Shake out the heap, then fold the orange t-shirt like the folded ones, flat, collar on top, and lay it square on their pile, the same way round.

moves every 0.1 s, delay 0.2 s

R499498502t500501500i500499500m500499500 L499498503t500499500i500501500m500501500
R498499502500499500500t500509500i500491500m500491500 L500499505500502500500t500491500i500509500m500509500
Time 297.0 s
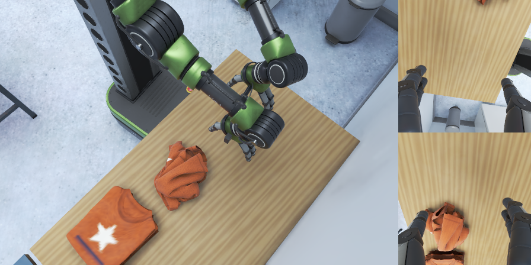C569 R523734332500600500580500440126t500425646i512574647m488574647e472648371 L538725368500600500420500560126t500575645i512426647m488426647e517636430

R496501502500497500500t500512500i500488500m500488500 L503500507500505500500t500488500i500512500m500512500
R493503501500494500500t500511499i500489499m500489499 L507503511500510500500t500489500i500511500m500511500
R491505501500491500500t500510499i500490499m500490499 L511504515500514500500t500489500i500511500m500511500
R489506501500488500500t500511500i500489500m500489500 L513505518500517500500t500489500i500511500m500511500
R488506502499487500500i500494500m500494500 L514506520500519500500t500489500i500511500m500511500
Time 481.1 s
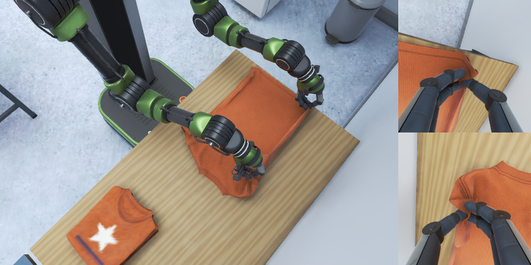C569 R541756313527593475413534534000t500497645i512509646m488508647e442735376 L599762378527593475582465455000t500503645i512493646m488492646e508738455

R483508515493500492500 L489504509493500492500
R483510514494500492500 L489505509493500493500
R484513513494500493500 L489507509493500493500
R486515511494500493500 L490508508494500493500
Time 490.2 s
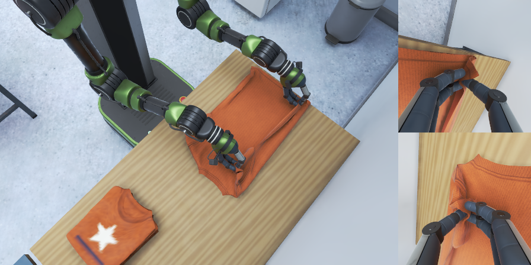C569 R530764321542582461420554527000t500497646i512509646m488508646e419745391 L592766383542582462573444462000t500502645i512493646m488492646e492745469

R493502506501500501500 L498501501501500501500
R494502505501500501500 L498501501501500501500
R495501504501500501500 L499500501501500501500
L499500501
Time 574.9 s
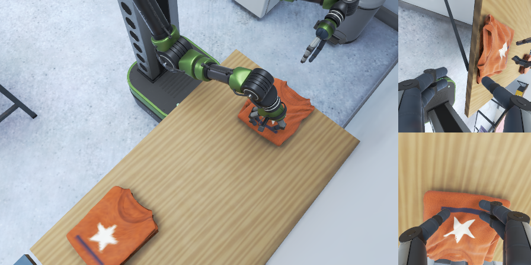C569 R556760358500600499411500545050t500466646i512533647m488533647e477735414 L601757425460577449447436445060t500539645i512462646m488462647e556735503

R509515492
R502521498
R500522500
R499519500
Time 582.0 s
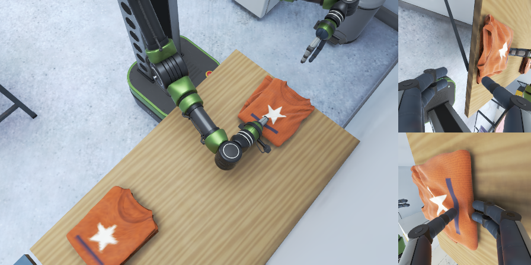C569 R553768357542579545446561442023t500479646i512521647m488519647e473727394 L601757425460577449447436445060t500539645i512462646m488462647e556735503

R501501504t500506500i500495500m500493499
R501501504t500506500i500495500m500493499
R502501503t500506500i500495500m500494500
R502502503t500506500i500495500m500495500
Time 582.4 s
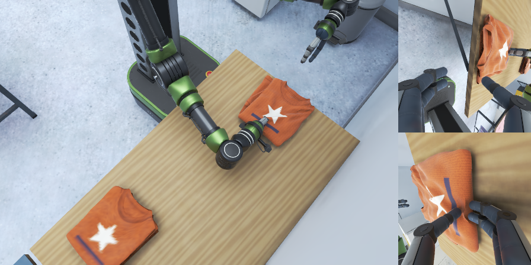C569 R554768357542579545446561442010t500487646i512516647m488512647e473727394 L601757425460577449447436445060t500539645i512462646m488462647e556735503

R502502503t500506500i500495500m500494500
R502501503t500506499i500494499m500493499
R501501503t500507499i500494500m500493499
Rt500503499i500494500m500496499
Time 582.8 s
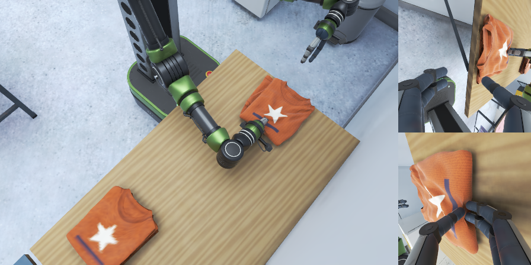C569 R554769358542579545447561442000t500492646i512510647m488507648e473727394 L601757425460577449447436445060t500539645i512462646m488462647e556735503

R500500502i500494499
Ri500492499
Rt500508497i500496498m500493497
Rt500512495i500494497m500490496
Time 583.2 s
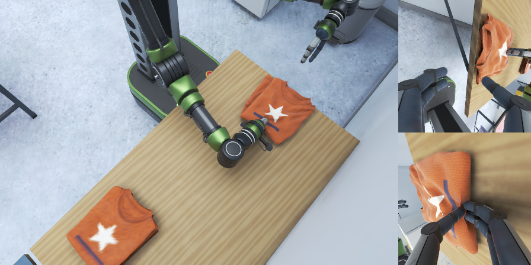C569 R555770359542579545447561442000t500492648i512506648m488507649e473728395 L601757425460577449447436445060t500539645i512462646m488462647e556735503

Rt500515494i500493496m500488495
Ri500492496
Rm500489495
Rt500513494
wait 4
R501499503
R503499505
R505499506
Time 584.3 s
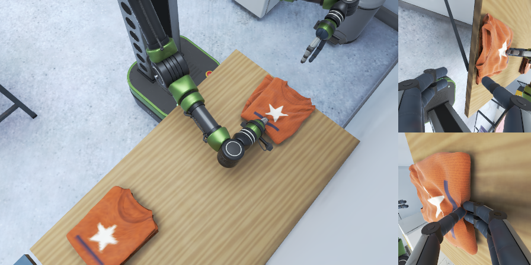C569 R555770359542579545446561442000t500493647i512506647m488506648e474728395 L601757425460577449447436445060t500539645i512462646m488462647e556735503

R505498507
R505498507
R505498508
R505499507
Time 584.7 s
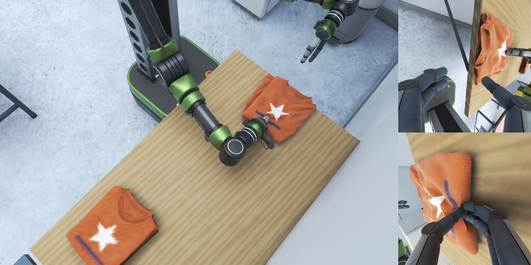C569 R557769361542579545446561442000t500494647i512506647m488506648e474728396 L601757425460577449447436445060t500539645i512462646m488462647e556735503

R504499507
R503499505
hold
hold
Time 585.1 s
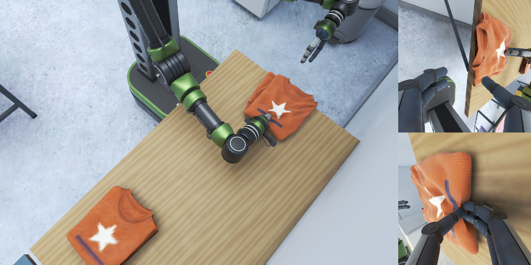C569 R558769363542579545446561442000t500494647i512506647m488506648e474728397 L601757425460577449447436445060t500539645i512462646m488462647e556735503

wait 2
R501499503
R503499505
R505499507
R506499508
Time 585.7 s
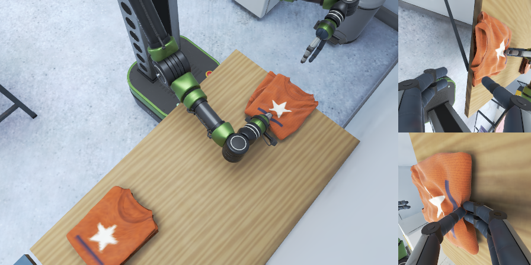C569 R559769363542579545446561442000t500494647i512506647m488506648e475729397 L601757425460577449447436445060t500539645i512462646m488462647e556735503

R506499508
R506499508
R506499508
R506499507
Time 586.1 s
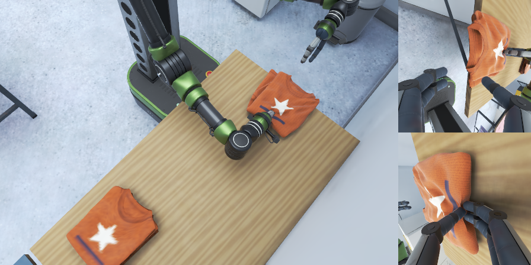C569 R561769366542579545446561442000t500494647i512506647m488506648e475729398 L601757425460577449447436445060t500539645i512462646m488462647e556735503

R504499506
R501499503
R498499500
R496499497
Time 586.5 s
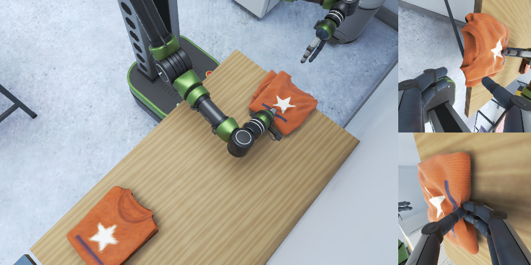C569 R563769368542579545446561442000t500494647i512506647m488506648e476729399 L601757425460577449447436445060t500539645i512462646m488462647e556735503

R494499495
R494499495
R494499494
R494499494
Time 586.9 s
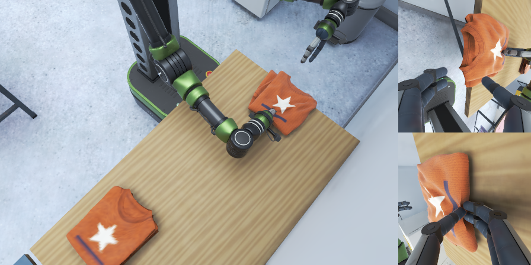C569 R562769367542579545447561442000t500494647i512506647m488506648e475729399 L601757425460577449447436445060t500539645i512462646m488462647e556735503

R494499494
R494499495
R495499497
hold
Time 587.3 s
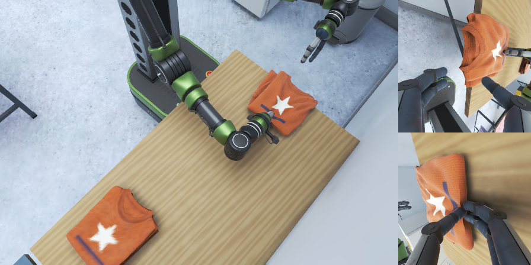C569 R561769365542579545447561442000t500494647i512506647m488506648e475729398 L601757425460577449447436445060t500539645i512462646m488462647e556735503

hold
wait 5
R498498499t500510495i500494497m500492496 L500500500t500507500i500493500m500493500
R497496498t500490500i500512501m500511501 L501500499499500500500t500515500i500485500m500485500
R496494497t500463501i500531502m500533501 L501500498t500522500i500478500m500478500
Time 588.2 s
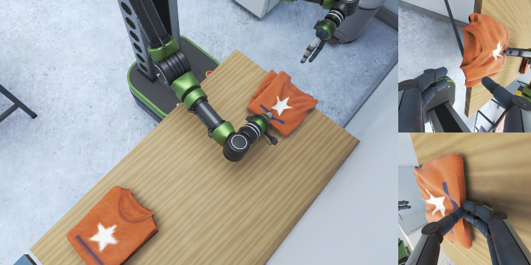C569 R559769364542579545446561442000t500494647i512506647m488506648e475729398 L601757425460577449447436445060t500539645i512462646m488462647e556735503

R496494497t500456500i500545500m500547499 L501501497499500501500t500521500i500479500m500478500
R496494496t500462498i500536499m500538498 L501501497
R495495497t500479497i500531497m500531497 L502501497499500501500
R495491499497500501500i500527496m500528496 L503502496499499501500
